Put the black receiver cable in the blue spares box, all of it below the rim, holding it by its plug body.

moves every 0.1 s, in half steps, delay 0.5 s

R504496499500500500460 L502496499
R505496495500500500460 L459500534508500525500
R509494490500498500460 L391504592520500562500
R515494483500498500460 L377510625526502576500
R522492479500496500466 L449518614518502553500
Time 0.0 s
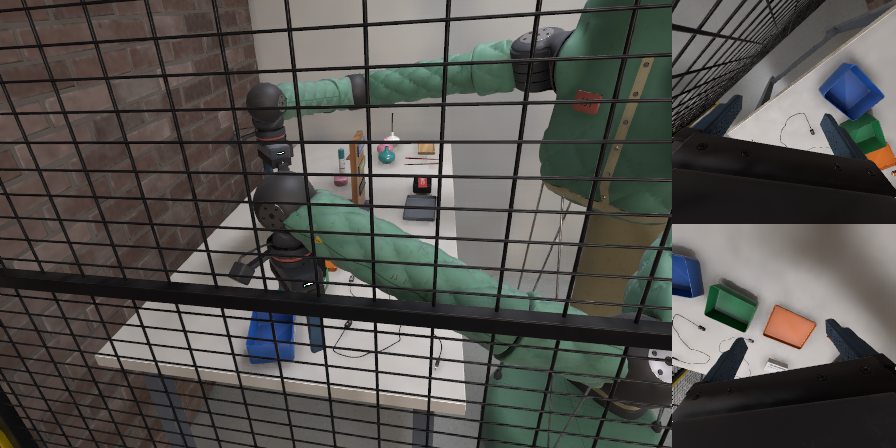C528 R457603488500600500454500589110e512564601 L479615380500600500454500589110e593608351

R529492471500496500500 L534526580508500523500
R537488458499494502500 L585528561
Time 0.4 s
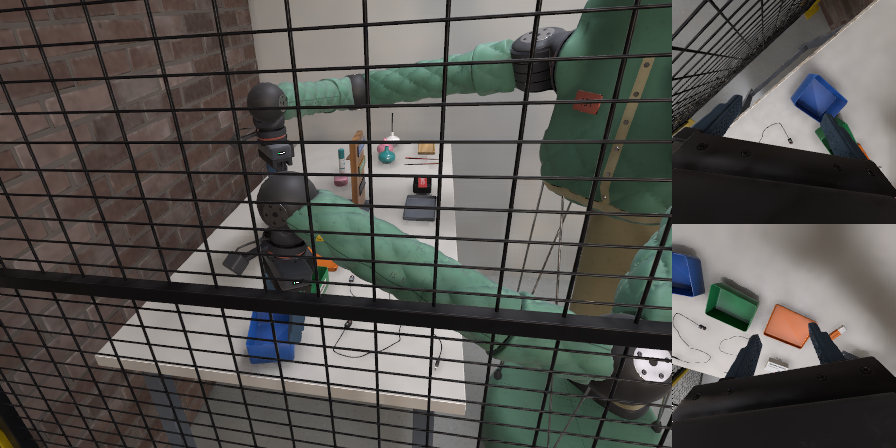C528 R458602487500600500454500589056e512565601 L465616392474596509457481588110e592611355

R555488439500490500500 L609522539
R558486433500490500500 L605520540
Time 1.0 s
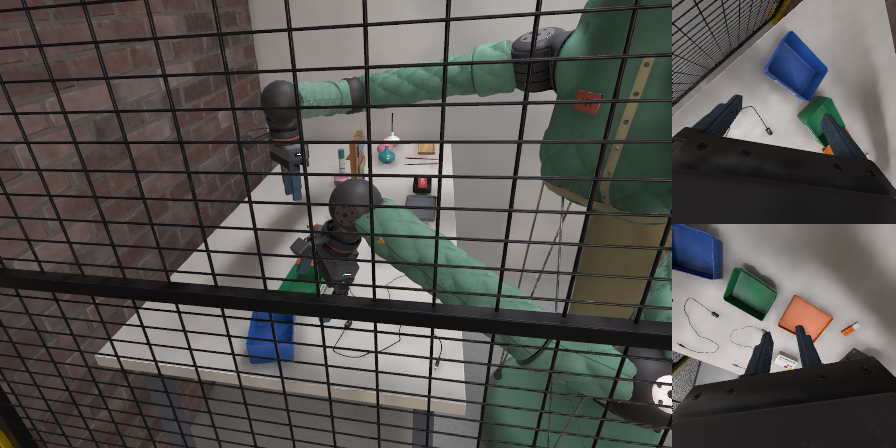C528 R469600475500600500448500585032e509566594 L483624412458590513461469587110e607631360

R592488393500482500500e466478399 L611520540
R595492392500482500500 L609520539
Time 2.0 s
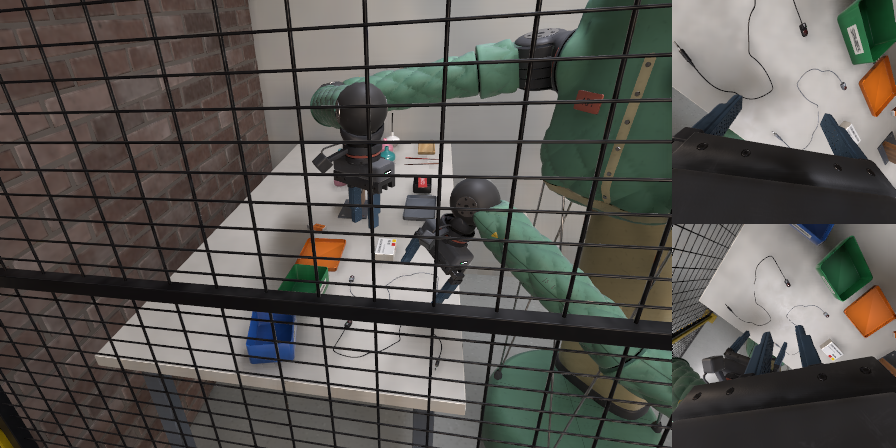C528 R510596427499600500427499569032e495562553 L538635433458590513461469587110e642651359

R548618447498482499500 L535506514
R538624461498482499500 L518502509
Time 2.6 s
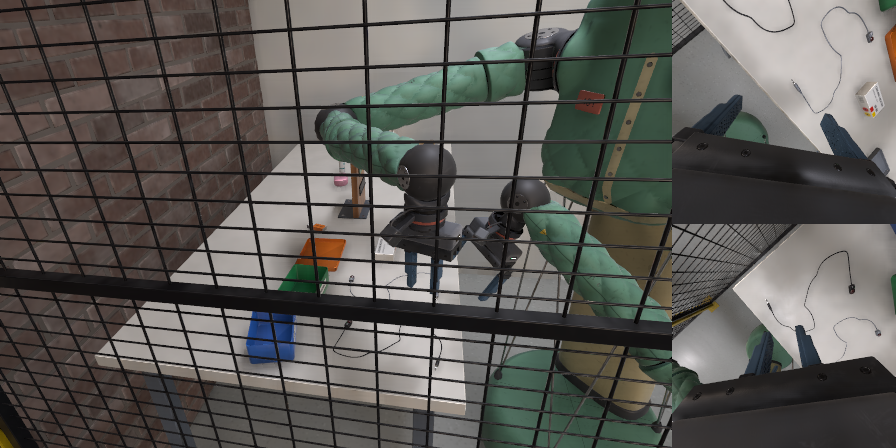C528 R532619401500600500416500555032e497571522 L563640442459590514461469587110e660657360

R501542502
R501518502
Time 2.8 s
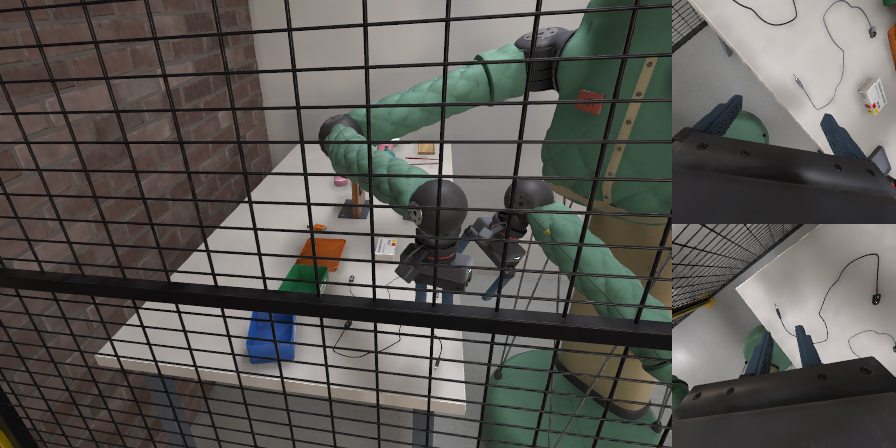C528 R536632397500600500413500549032e499577517 L564640442459590514461469587110e662657361

R499502502500498500500
hold
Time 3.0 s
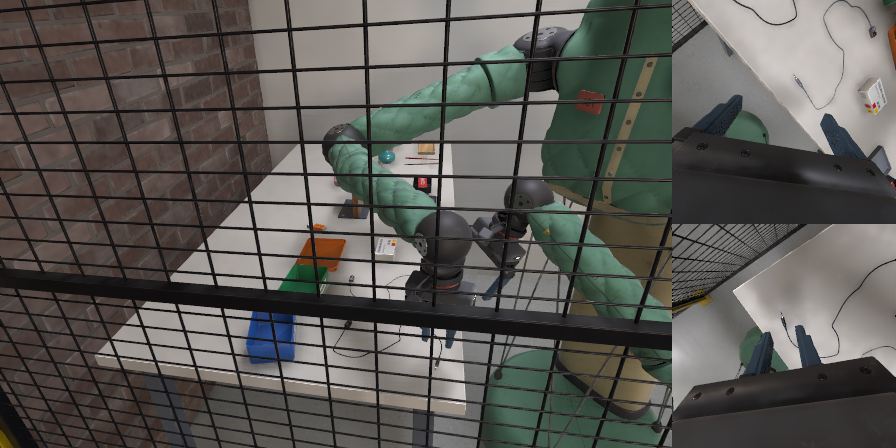C528 R538643395500600501411500545032e501583515 L564640442459590514461469587110e662657361

hold
hold
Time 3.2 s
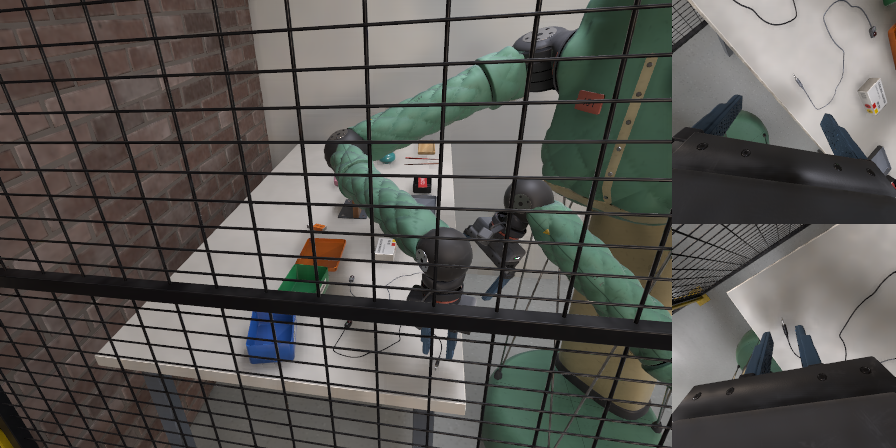C528 R538650395500600500410500543032e502586515 L564640442459590514461469587110e662657361

hold
R503494503 L501496502
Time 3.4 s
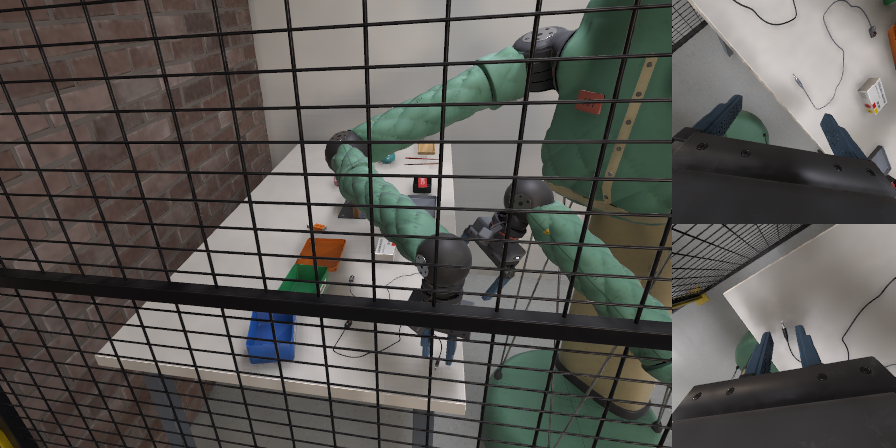C528 R538651395500600500409500542032e502587515 L564640442459590514461469587110e662657361

hold
R501494502
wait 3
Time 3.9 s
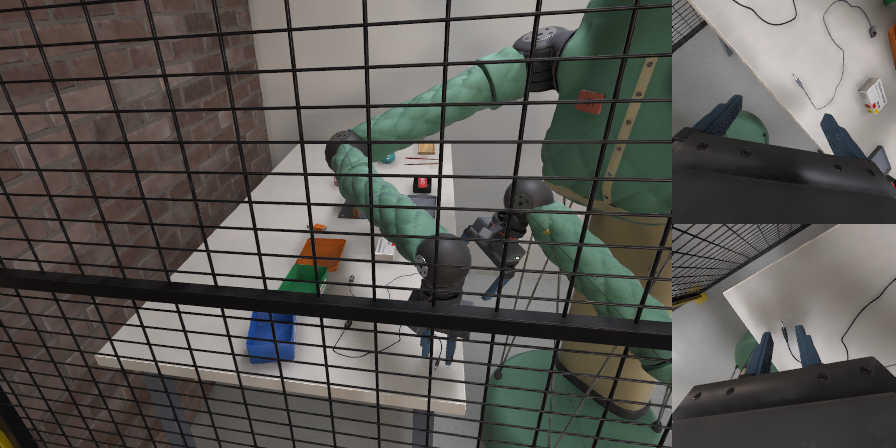C528 R538651395500600500409500542032e502587515 L564640442459590514461469587110e662657361

R503500503
R503502505
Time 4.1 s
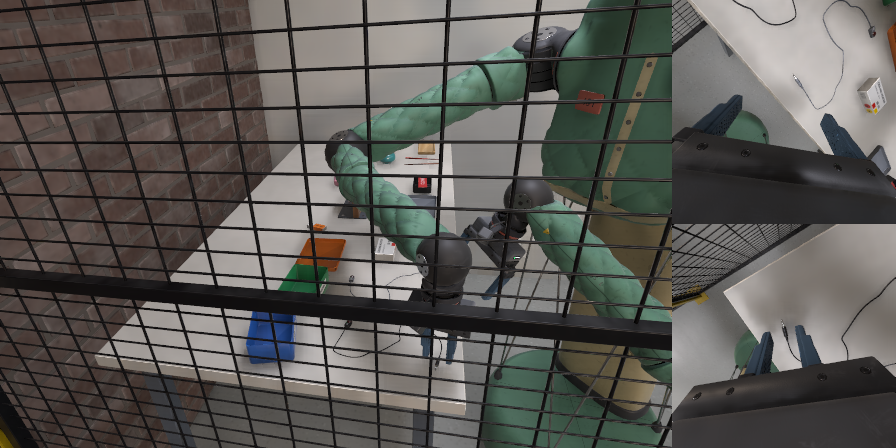C528 R538651395500600500409500542032e502587515 L564640442459590514461469587110e662657361

R503504505
R503504505
R505506505e505516504
R504506507
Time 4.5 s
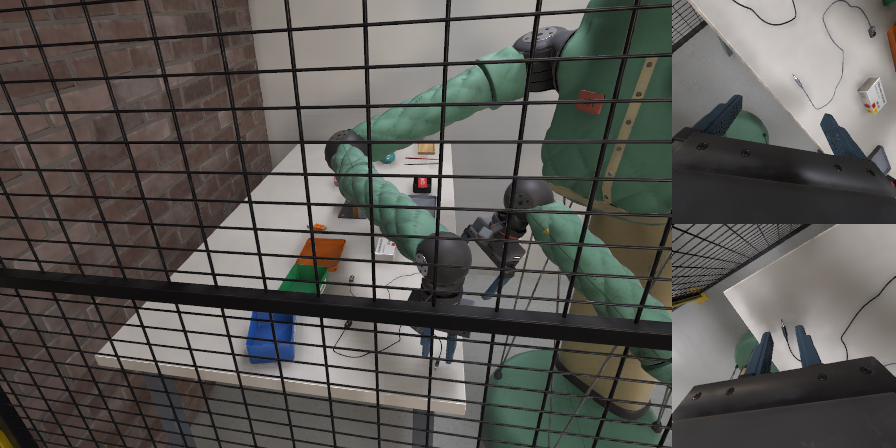C528 R538651395500600500409500542032e502587515 L564640442459590514461469587110e662657361

R505506505
R501506502
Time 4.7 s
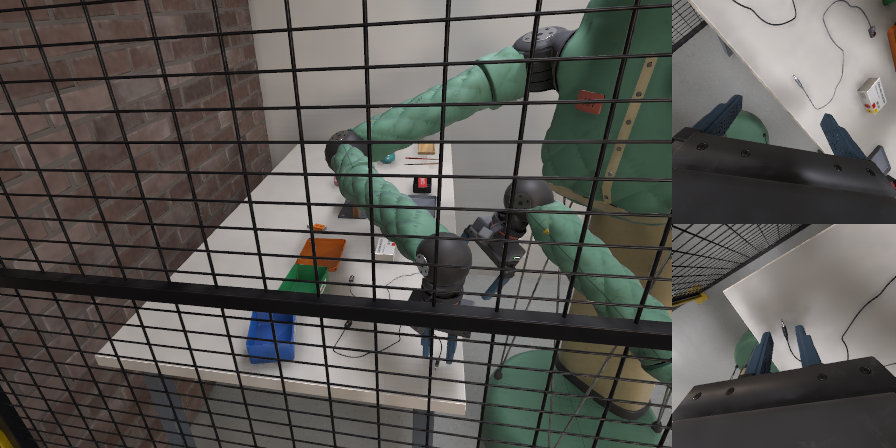C528 R538651395500600500409500542032e502587515 L564640442459590514461469587110e662657361

R502508501
R502510501
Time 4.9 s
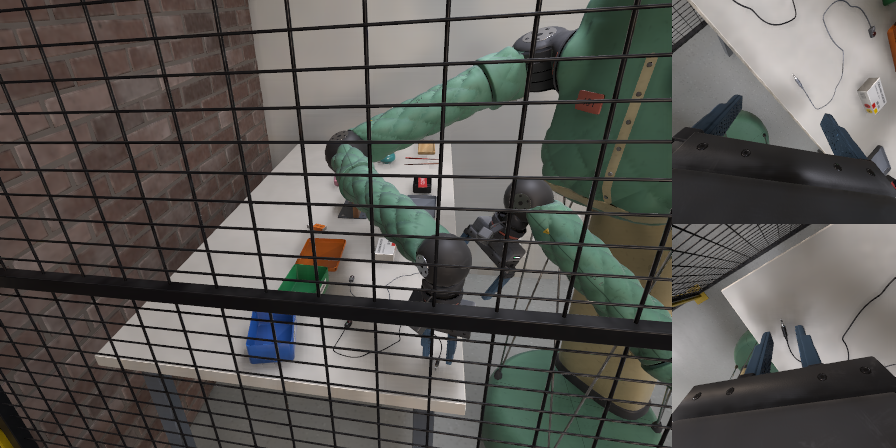C528 R538652396500600500409500542032e502587516 L564640442459590514461469587110e662657361

R501510502
R501510502
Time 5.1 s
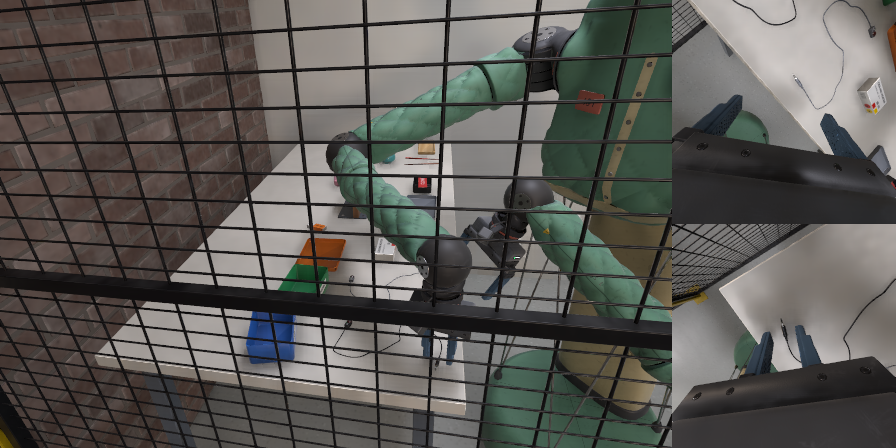C528 R539653396500600501409500542032e503589516 L564640442459590514461469587110e662657361

R501508502
R501498502
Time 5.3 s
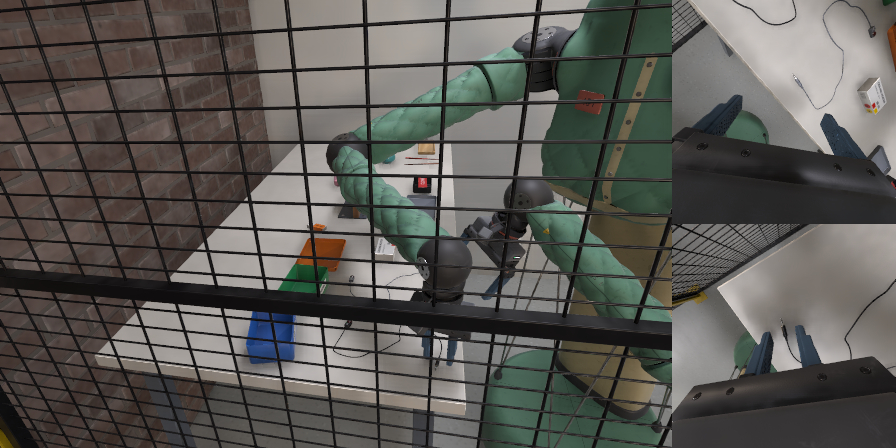C528 R539653396500600500409500542032e503589516 L564640442459590514461469587110e662657361

hold
hold
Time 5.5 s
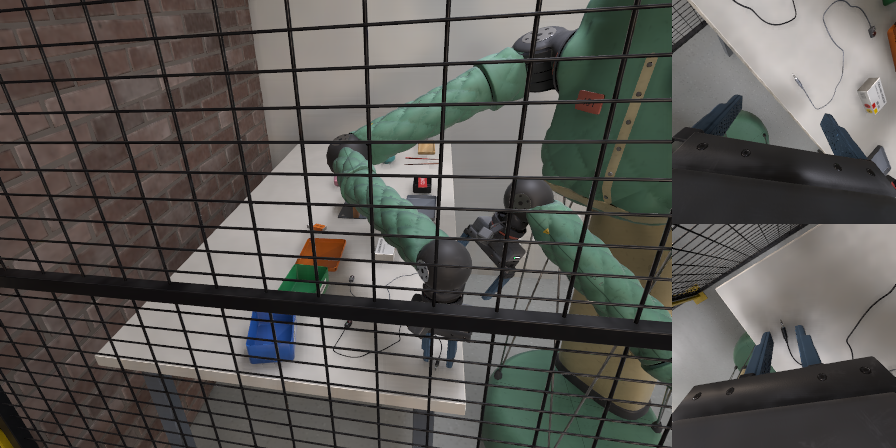C528 R539655396500600500409500542032e503590516 L564640442459590514461469587110e662657361

hold
hold
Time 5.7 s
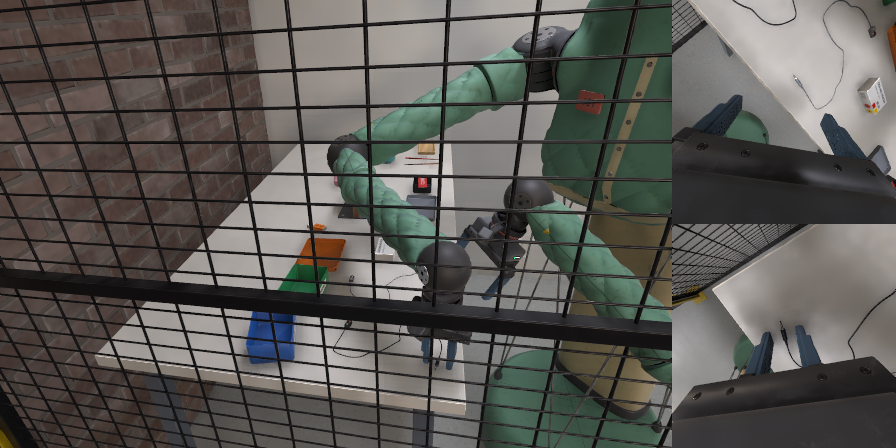C528 R539656396500600500409500542032e503590516 L564640442459590514461469587110e662657361

hold
R501496498500500500468
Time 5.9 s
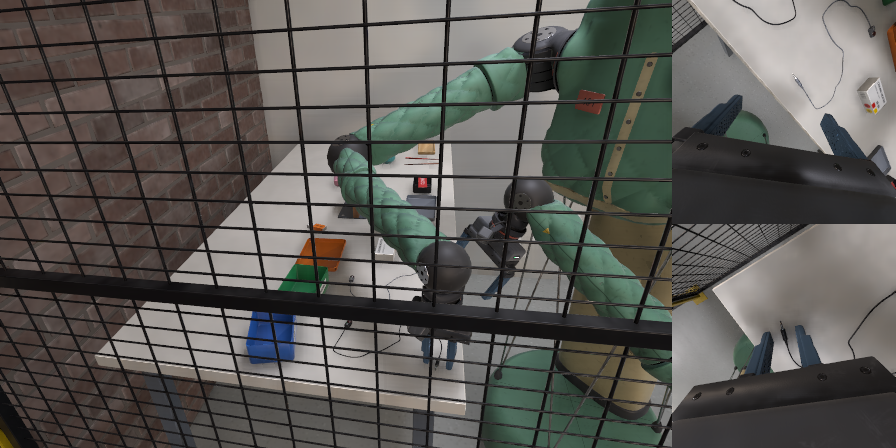C528 R539656396500600500409500542032e503590516 L564640443459590514461469587110e662657361

hold
hold
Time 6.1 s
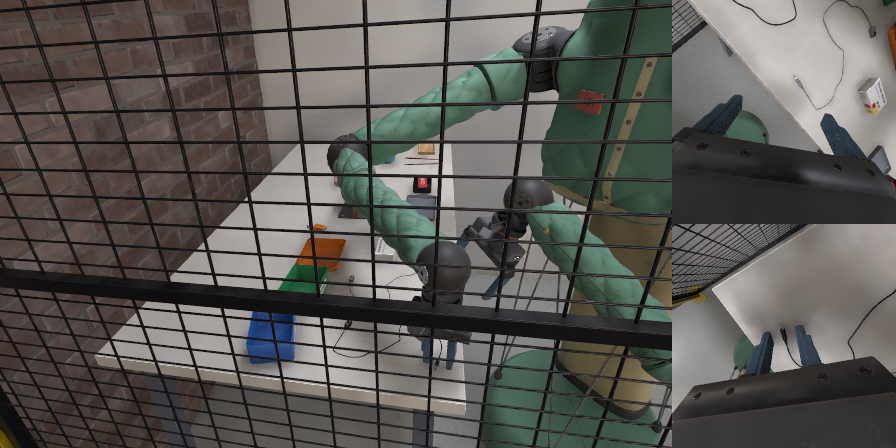C528 R539656397500600500409500542032e503590517 L564640442459590514461469587110e662657361

R500496500
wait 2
R501498502
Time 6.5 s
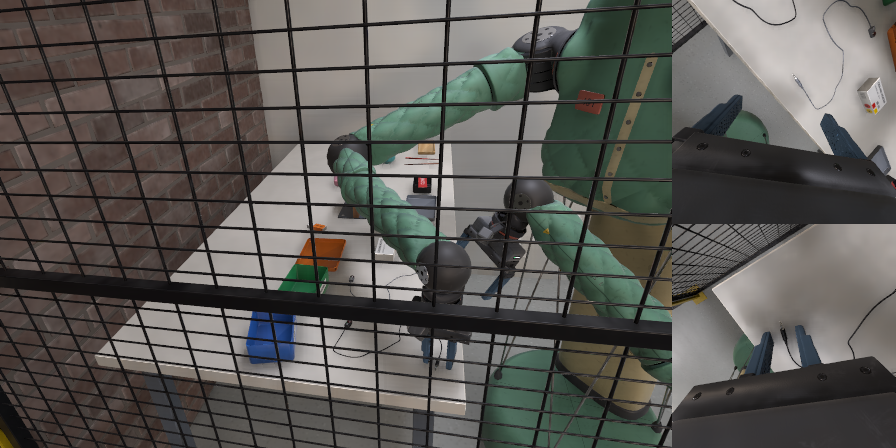C528 R539656396500600500409500542031e503590516 L564640442459590514461469587110e662657361

hold
hold
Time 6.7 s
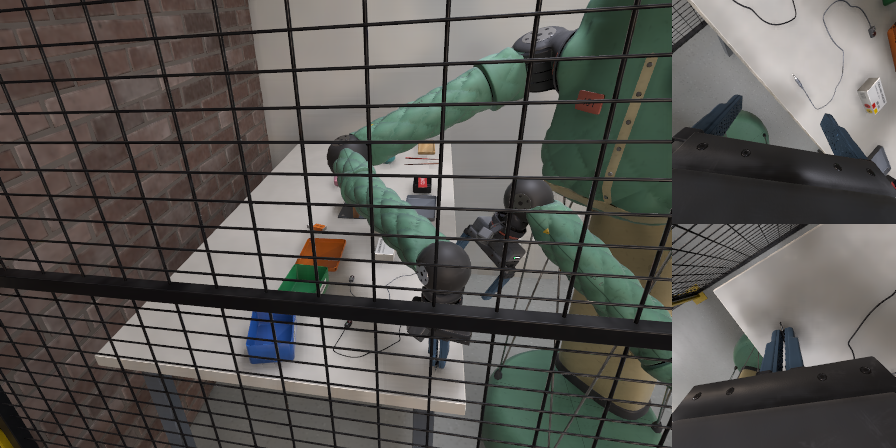C528 R539656396500600500409500542005e503590516 L564640442459590514461469587110e662657361

hold
R501480502
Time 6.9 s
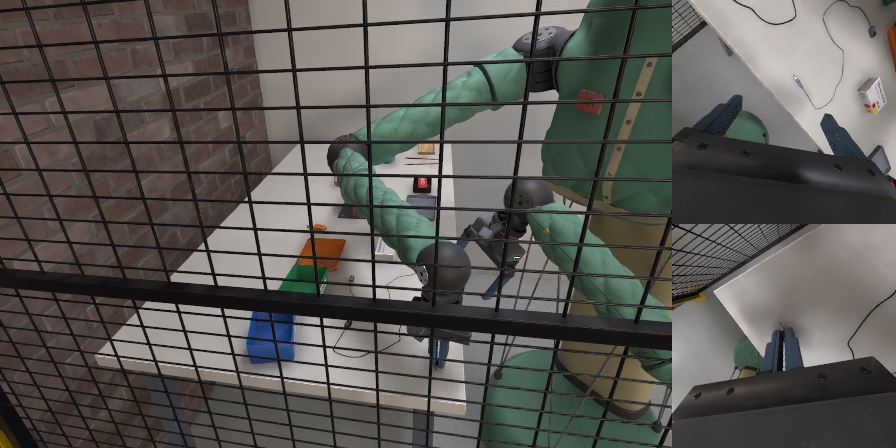C528 R538656396500600500409500542005e503590516 L564640442459590514461469587110e662657361

R499462502498500501500
R493438504
R487424509500502500500
R478400512
R470386517
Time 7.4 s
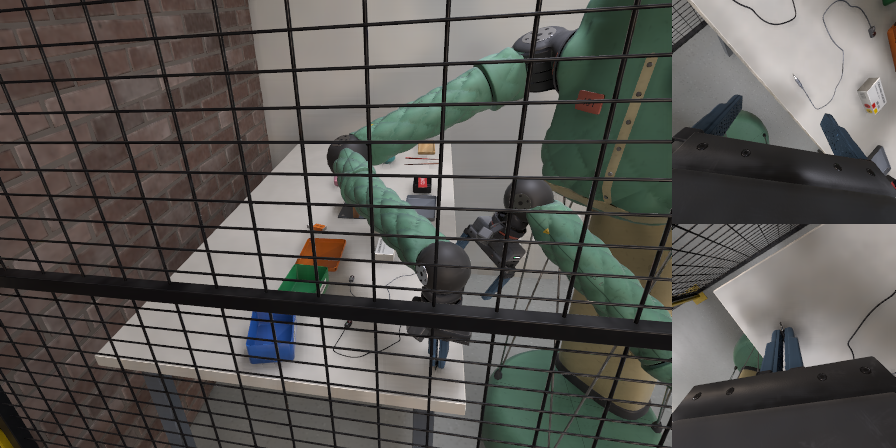C528 R538656396500600501409500542005e503590516 L564640442459590514461469587110e662657361

R462380518500502500500
R459378522
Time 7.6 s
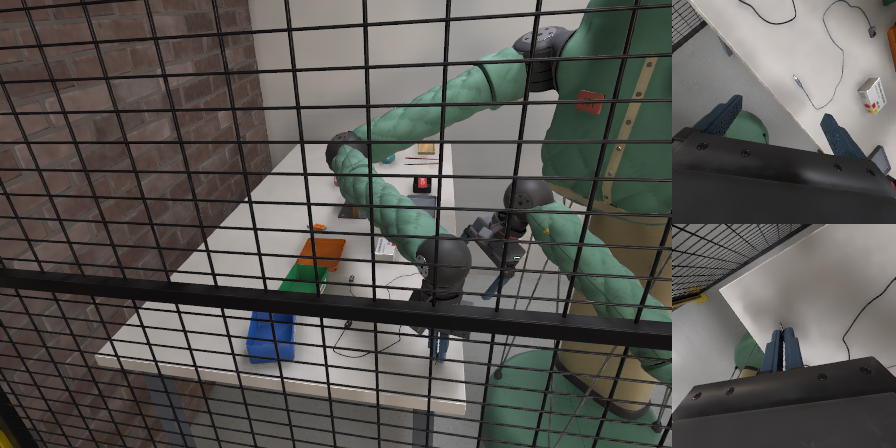C528 R538651396500600499409500542005e503588516 L564640442459590514461469587110e662657361

R454378522500504500500
R448376523e487448523
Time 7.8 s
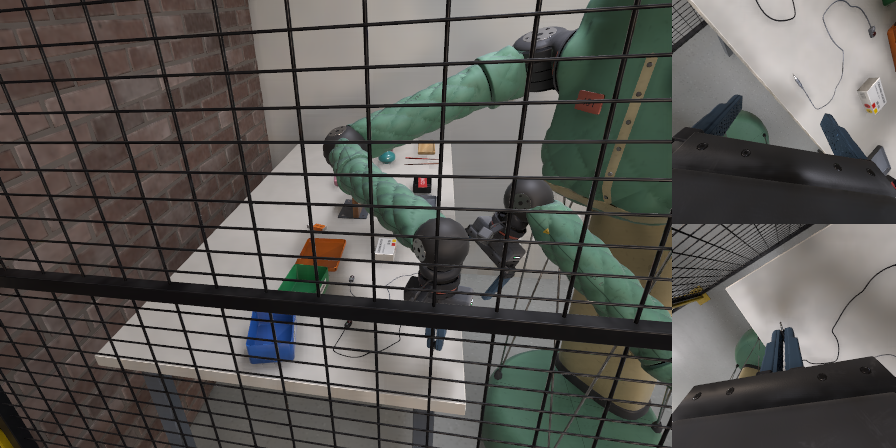C528 R536643397500600499409500542005e501585517 L564640442459590514461469587110e662657361

R445376524e490448522
R445380526500502500500e490442520
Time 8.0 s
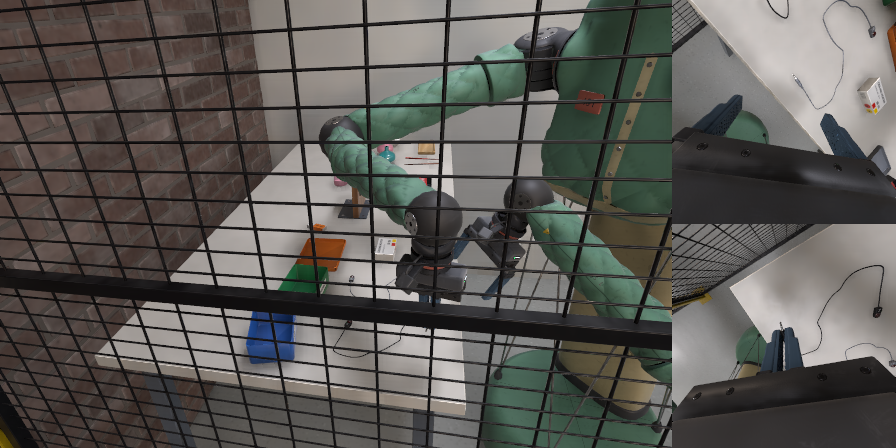C528 R533631399500600499410500543005e499579519 L564640442459590514461469587110e662657361

R443376526500504500500
R444380524
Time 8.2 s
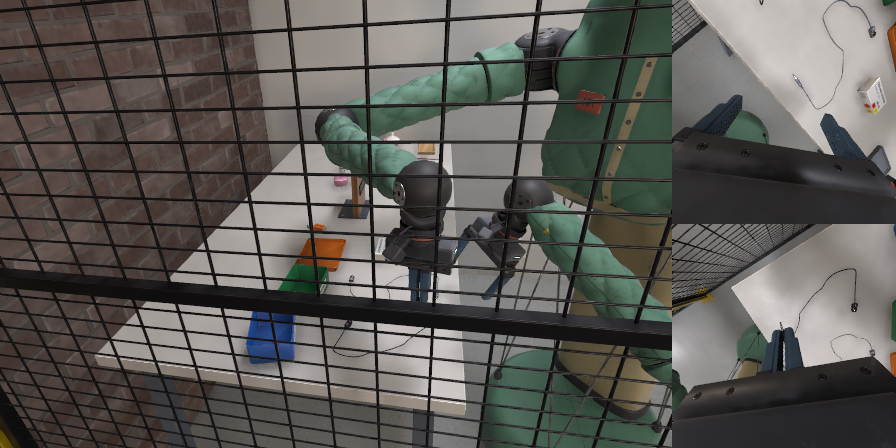C528 R528619401500600499410500543005e497572522 L564640442459590514461469587110e662657361

R442376523502502501500
R442376523502502501500
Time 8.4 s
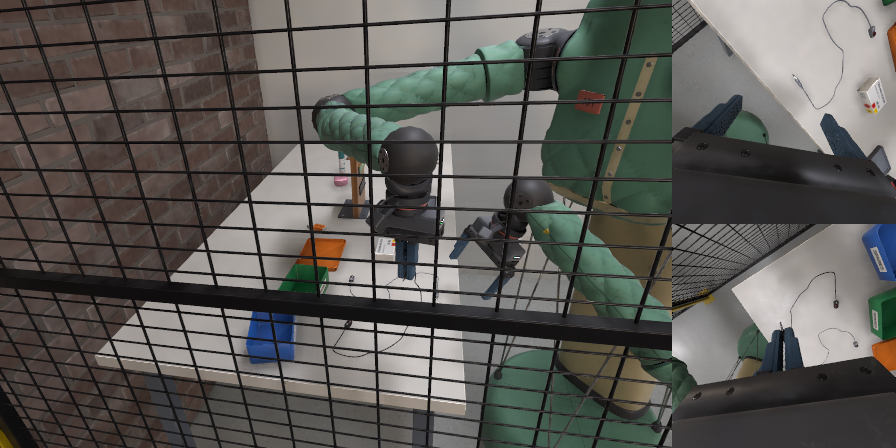C528 R523606403500600499410500544005e495566524 L564640442459590514461469587110e662657361

R446380522500504500500
R447378520
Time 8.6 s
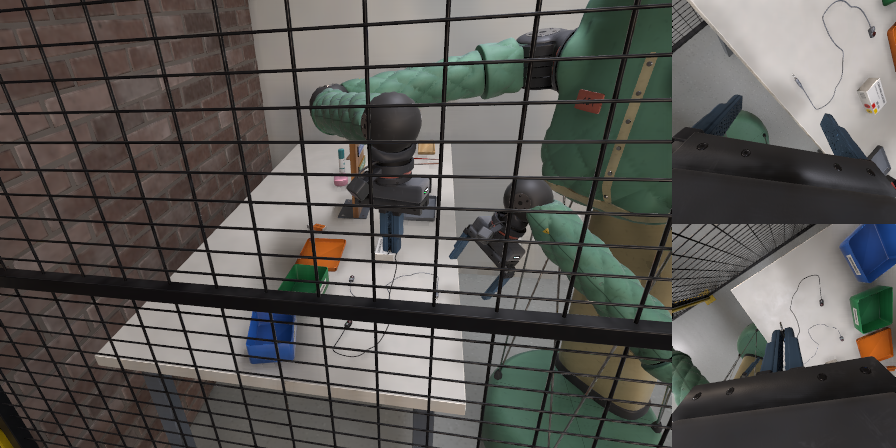C528 R517594405500600499411500545005e494559527 L564640443459590514461469587110e662657361

R447376518
R448378516502502501500e503434490
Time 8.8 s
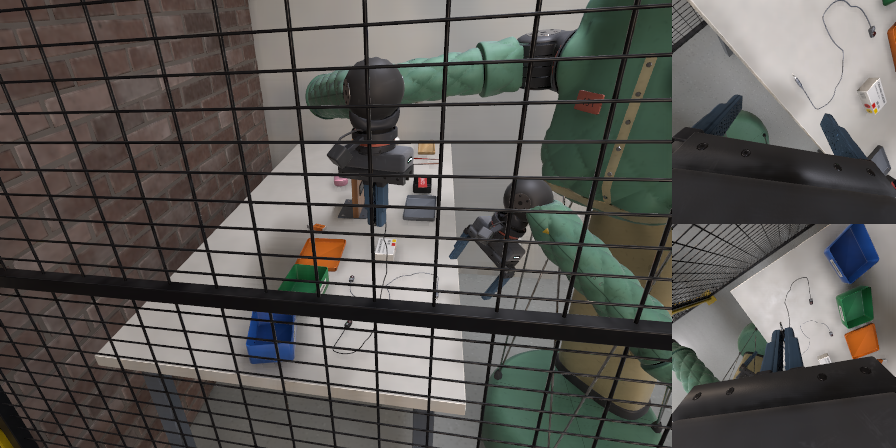C528 R510581408500600499411500546005e493553530 L564640443459590514461469587110e662658361

R455390512502504501500e508406502
R458402509e514384510
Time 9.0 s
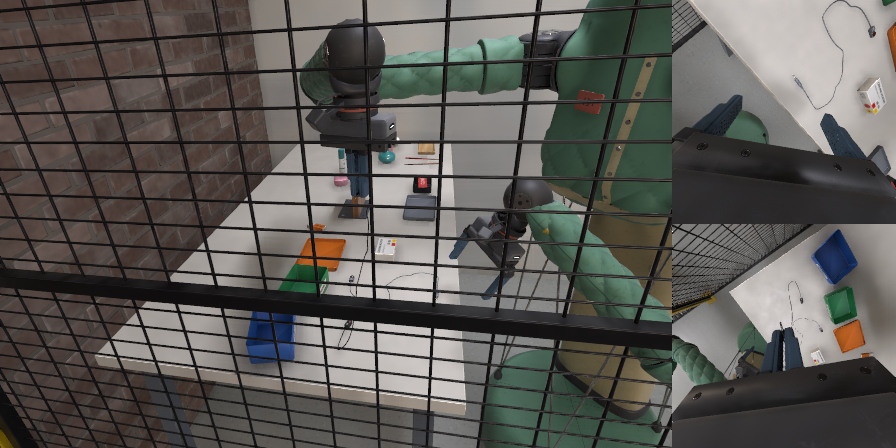C528 R504569410500600500412500547005e493546531 L564640443459590514461469587110e662657361

R460416508499504502500e520380512
R463430504e521398506
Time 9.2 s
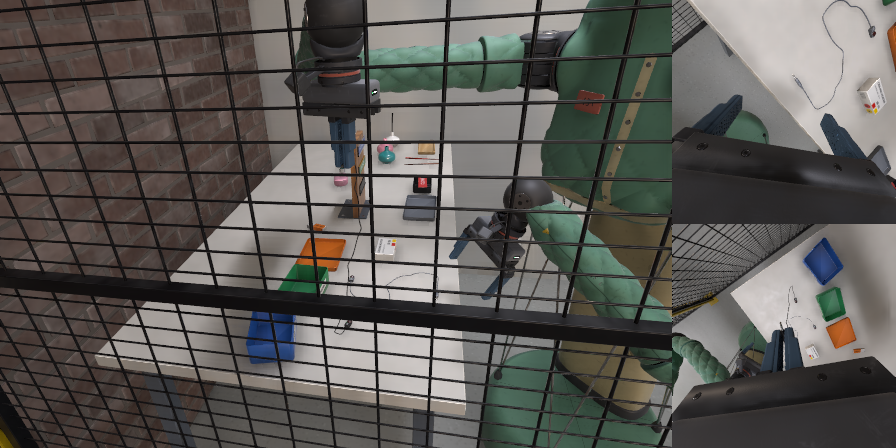C528 R498556412500600499412501548005e493540532 L564640443459590514461469587110e662657361

R465448500e518424495
R463462498499502502500e510460486
